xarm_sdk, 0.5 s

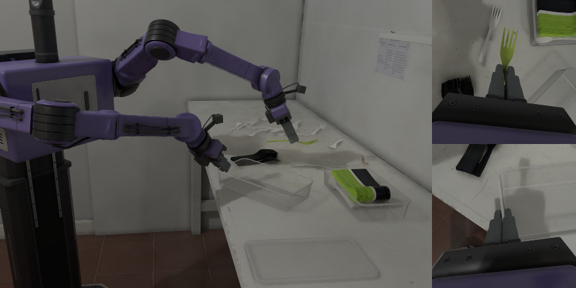R 475 287 905, 15 68 -71, 99 -7 14, 5. L 596 493 970, 40 25 -88, 52 -85 0, 8. Camera 1124 -630 1362, -56 76 -32, 80 60 2
right.set_servo_cartesian([475.1, 286.5, 905.4, 169.1, -43.4, 93.2])
right.set_gripper_position(49)
left.set_servo_cartesian([595.9, 493.0, 970.4, -179.8, -28.4, 31.6])
left.set_gripper_position(73)

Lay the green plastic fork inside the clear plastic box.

right.set_servo_cartesian([475.0, 286.9, 905.4, 169.0, -43.4, 93.2])
right.set_gripper_position(55)
left.set_servo_cartesian([614.3, 386.0, 968.4, -180.0, -28.2, -2.8])
left.set_gripper_position(60)
